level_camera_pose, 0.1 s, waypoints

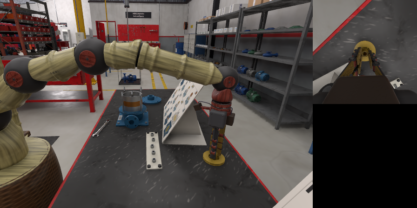R 221 401 543, 1 100 0, -52 1 -85, 20. Camera 435, 0 36 93, 100 -1 0
R555600386501600500448501415020

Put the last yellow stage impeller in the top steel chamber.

R553589386501600500448501415016
